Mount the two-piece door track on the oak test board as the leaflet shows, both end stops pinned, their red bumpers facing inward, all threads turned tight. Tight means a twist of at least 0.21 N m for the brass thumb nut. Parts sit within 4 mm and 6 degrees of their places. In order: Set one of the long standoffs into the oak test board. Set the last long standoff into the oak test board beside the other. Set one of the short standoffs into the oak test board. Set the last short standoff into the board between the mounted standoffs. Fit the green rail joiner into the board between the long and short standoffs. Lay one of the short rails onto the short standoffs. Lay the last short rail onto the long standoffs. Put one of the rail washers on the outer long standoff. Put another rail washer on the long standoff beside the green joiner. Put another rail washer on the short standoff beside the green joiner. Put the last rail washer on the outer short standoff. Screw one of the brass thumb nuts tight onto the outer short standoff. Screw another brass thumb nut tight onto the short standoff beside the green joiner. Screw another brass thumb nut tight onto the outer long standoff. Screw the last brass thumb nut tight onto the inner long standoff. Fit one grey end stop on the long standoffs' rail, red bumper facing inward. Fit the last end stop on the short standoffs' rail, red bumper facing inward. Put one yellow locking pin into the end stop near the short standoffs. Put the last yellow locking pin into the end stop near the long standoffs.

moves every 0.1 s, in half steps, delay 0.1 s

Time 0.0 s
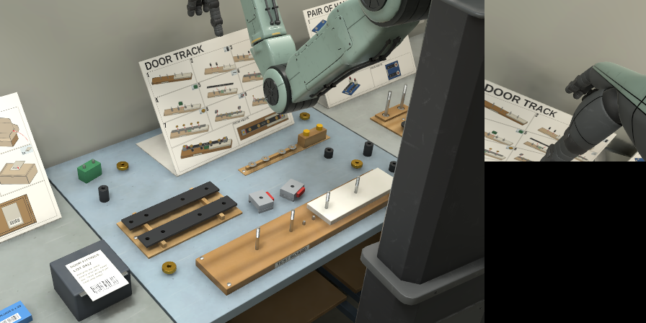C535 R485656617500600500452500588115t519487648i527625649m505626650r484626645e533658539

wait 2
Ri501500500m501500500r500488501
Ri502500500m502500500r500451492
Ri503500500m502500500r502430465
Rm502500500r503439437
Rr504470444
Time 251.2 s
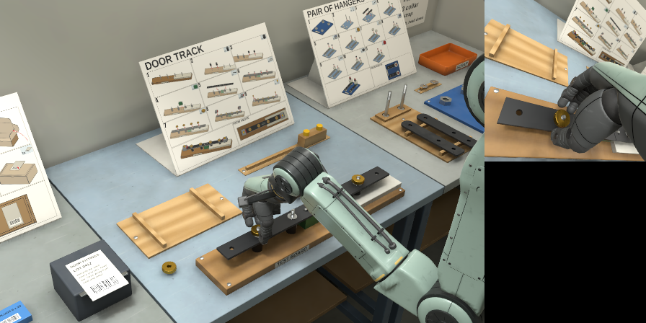C535 R518724504500600500459500591038t519528649i531585650m508584650r487548580e596696425

R502500500500438500500
R500500502500440502500
R500500502500440502500
R502500500500436500500
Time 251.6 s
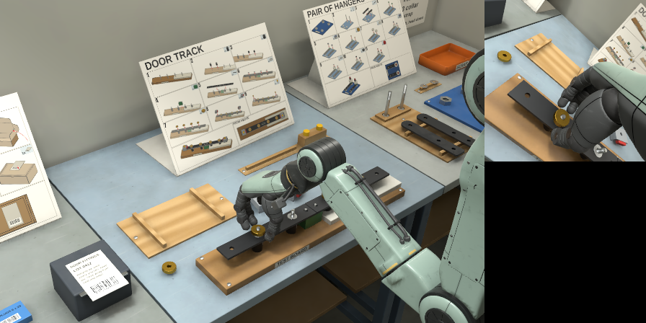C535 R518724504500600500423500563038t519528649i531585650m508584650r487548580e594696425

R502500500500438500500
R500500502500462500500
hold
hold
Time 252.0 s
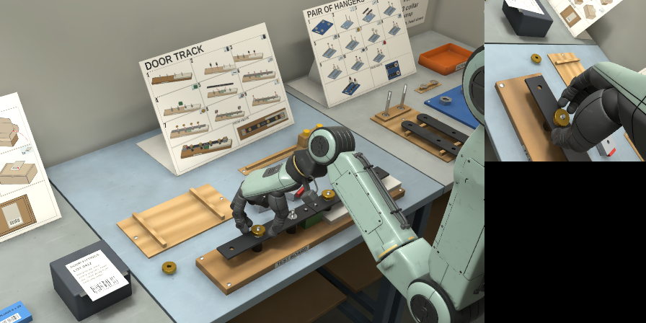C535 R518724504500600501405500532038t519528649i531585650m508584650r487548580e591696430

hold
hold
R500500500t500502500i500499500m500499500
Rt500506500i500496500m500495500
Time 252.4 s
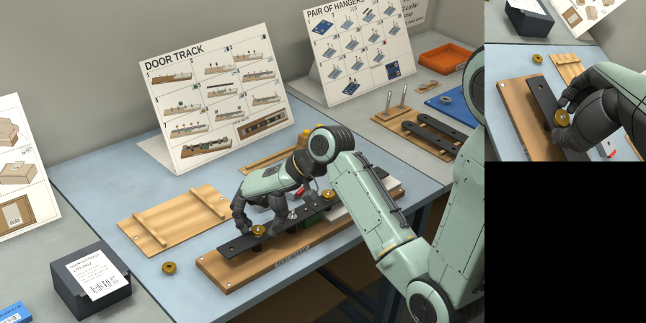C535 R519724504500600500405500533038t519528649i531585650m508584650r487548580e591696430

hold
Rt500505500i500495500m500495500
Rt500504500i500495500m500495500
Rt500504500i500495500m500495500
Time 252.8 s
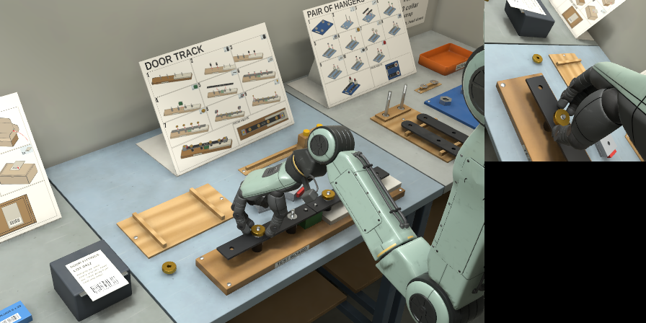C535 R519724504500600500405500533026t519534649i531580650m508579650r487548580e591696430

Rt500504500i500495500m500495500
Rt501506498i499497499m500498499
Rt502521493i498491497m499491496r500501497
Rt504534486i498484494m499485492r500500496
R500500500500502500500t504537484i498482493m499483492
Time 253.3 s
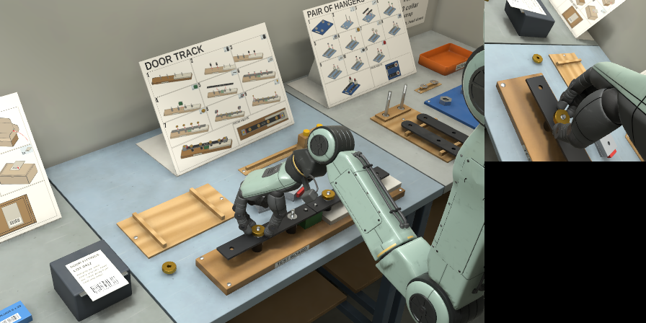C535 R519724504500600500405500533020t520537648i531577650m508575649r487549577e591696430

R502500498500514500500t504536485i498481494r500500497
R505502497500530500500r500500497
R507502495500546500500m499483493r500500497
R509504494500556500500m499482492r500500497
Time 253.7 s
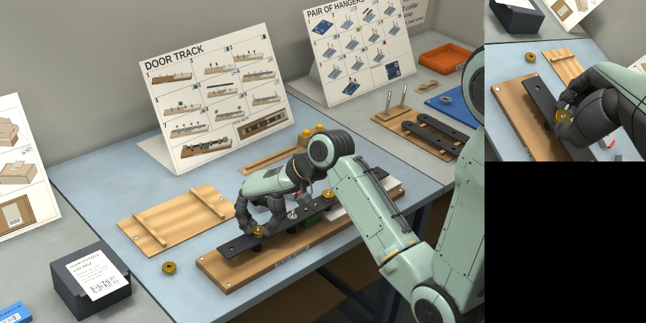C535 R519724503500600500414500552018t516539647i533576650m508577649r487548574e594696426

R508504491500560500500t508533486m499480491r500501497
R506504491498560498500t510531487i495480493r500501497
R505504493498560498500
R503504492498562498500t514530487i494480492r500501497
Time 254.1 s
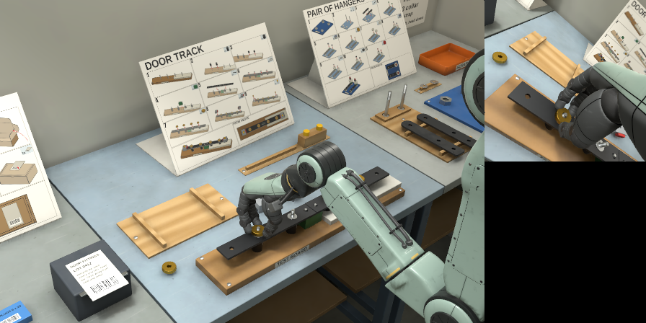C535 R519724502499600500445499583015t511543646i534576650m506577650r487549570e598696423

R503504492498562498500t516530487m501479490
R503504492498566498500
R501504492498570498500t519530488m500477490r499502499
R498502489498570498500
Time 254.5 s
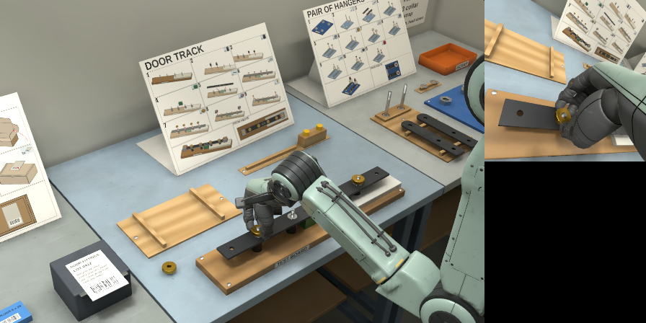C535 R519724503499600501489499599014t510544646i534577650m508576649r487551568e594696426

R494502491498572498500t520529488m499481492
R491502492496566497500
R491502492496556497500t523528488i493477492
R487502494498536498500t513527488i494479493m501488494
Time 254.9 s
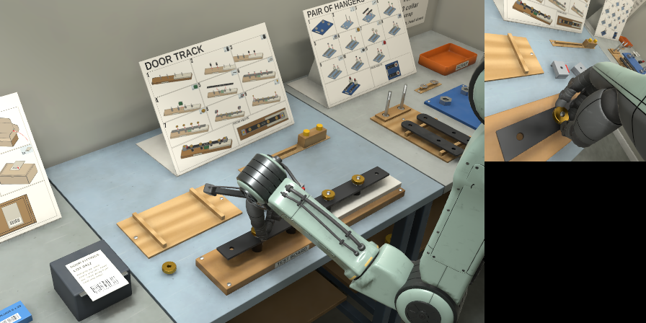C535 R519724502499600501536499593010t510546645i534579650m506570648r486552567e583696432

hold
R489502494496504499500
R491502494
Rt512521492i496481495m500488495
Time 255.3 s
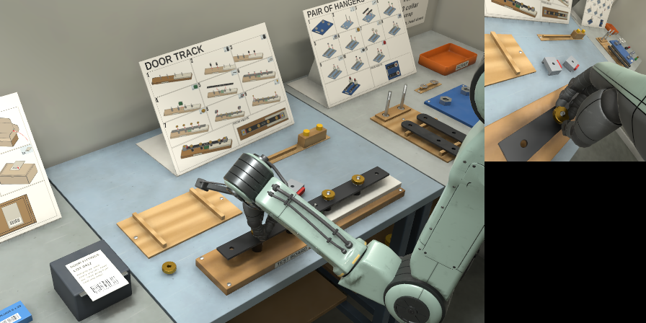C535 R519724502500600501542499591010t509547645i533580650m507572648r486552567e581695433

Rt505509497i498492498m500495498
R491502496t500499500i499500500m499500500
Ri499501500m500501500
Rt501499500
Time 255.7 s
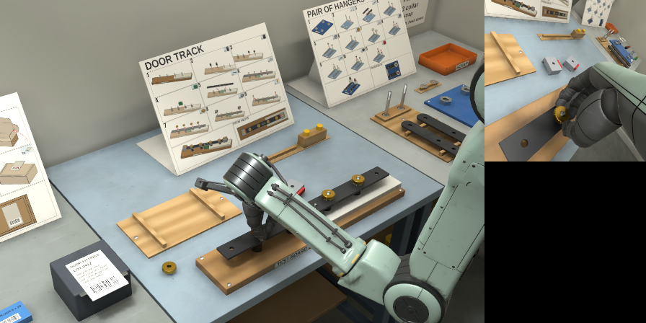C535 R518724502500600501542499591013t508546645i534582651m506575649r486552567e581695434

Rt501499500i500500499m501499499
Rt501497500i500501499m501500499
Rt503490501i499504499m501504499r500499502
Rt506485503i499507500m502510501r501497507
R494502499t507485503i497508500m502513501r501497508
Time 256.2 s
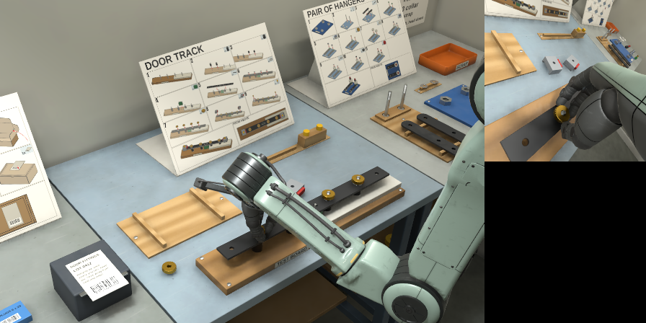C535 R518724501500600500542500591022t510540645i534585650m507578648r486551568e581695434

Rt507490503i497506500m503511501r501498508
Ri497504500m502507501r500499506
Rt503497501m500501501
Ri500496500m499496500
